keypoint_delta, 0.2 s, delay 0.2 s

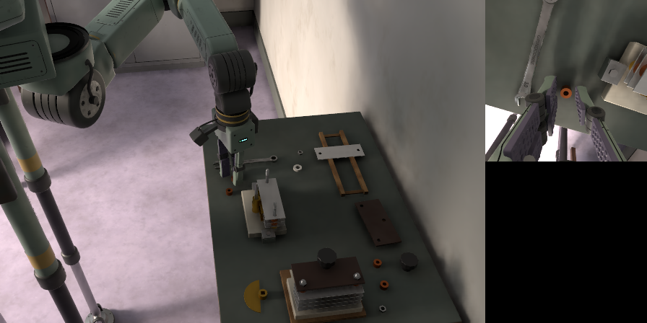R -24 724 736, 0 100 0, 46 0 -89, 22. Base. Camera 1528, -1 69 73, 100 1 0

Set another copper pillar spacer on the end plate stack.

R500502500507500488495500512 B500500500
